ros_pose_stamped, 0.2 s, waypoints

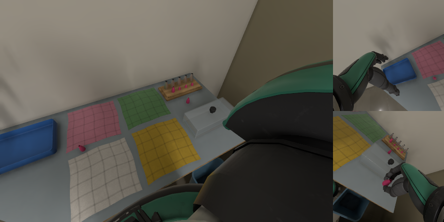R 161 -482 129, 0 0 -100, 100 -8 0, 13, tips 15 32 125, 24 61 126, 6 59 125, -10 43 56, -22 41 52. L 545 241 376, 0 0 -100, -100 0 0, 96, tips 15 12 123, 21 -106 124, 4 -106 125, -13 -107 122, -28 -104 102. Base. Head -36 49. Camera 76 -45 593, 52 -38 -77, -58 -81 2
right_pose: {position: {x: 0.1609, y: -0.4818, z: 0.1285}, orientation: {x: -0.736, y: -0.677, z: 0.001, w: 0.001}}
right_gripper: {position: 0.0128}
right_thumb: {thumb_x: 0.0149, thumb_y: 0.0319, thumb_z: 0.1245}
right_index: {index_x: 0.0241, index_y: 0.0606, index_z: 0.1264}
right_middle: {middle_x: 0.0063, middle_y: 0.0587, middle_z: 0.1250}
right_ring: {ring_x: -0.0102, ring_y: 0.0425, ring_z: 0.0564}
right_little: {little_x: -0.0222, little_y: 0.0412, little_z: 0.0516}
left_pose: {position: {x: 0.5451, y: 0.2407, z: 0.3762}, orientation: {x: 0.707, y: -0.707, z: -0.001, w: 0.001}}
left_gripper: {position: 0.0960}
left_thumb: {thumb_x: 0.0151, thumb_y: 0.0120, thumb_z: 0.1231}
left_index: {index_x: 0.0211, index_y: -0.1057, index_z: 0.1242}
left_middle: {middle_x: 0.0040, middle_y: -0.1062, middle_z: 0.1253}
left_ring: {ring_x: -0.0126, ring_y: -0.1069, ring_z: 0.1215}
left_little: {little_x: -0.0281, little_y: -0.1044, little_z: 0.1022}
base: {forward: 0.0000, left: 0.0000, turn_left: 0.000}
head: {pan: -0.621, tilt: 0.848}

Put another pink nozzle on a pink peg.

right_pose: {position: {x: 0.2273, y: -0.4876, z: 0.1382}, orientation: {x: -0.803, y: -0.596, z: 0.001, w: 0.001}}
right_gripper: {position: 0.0000}
right_thumb: {thumb_x: 0.0168, thumb_y: 0.0423, thumb_z: 0.1217}
right_index: {index_x: 0.0225, index_y: 0.0527, index_z: 0.1241}
right_middle: {middle_x: 0.0061, middle_y: 0.0566, middle_z: 0.1234}
right_ring: {ring_x: -0.0102, ring_y: 0.0427, ring_z: 0.0561}
right_little: {little_x: -0.0216, little_y: 0.0412, little_z: 0.0522}
left_pose: {position: {x: 0.5455, y: 0.2399, z: 0.3768}, orientation: {x: 0.707, y: -0.707, z: 0.000, w: 0.000}}
base: {forward: -0.0007, left: 0.0006, turn_left: 0.000}
